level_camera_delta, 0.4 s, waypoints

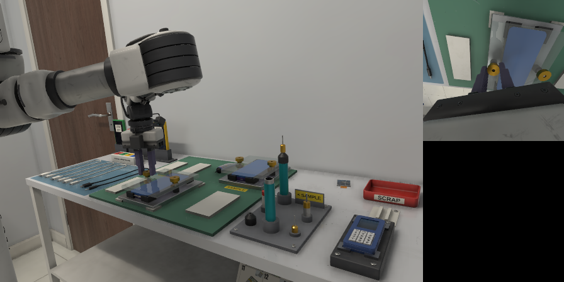R -209 253 840, -1 100 1, 96 1 -28, 25. Base. Camera 1169, -2 21 98, 100 8 0

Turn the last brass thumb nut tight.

R500500499499604502475 B500500500
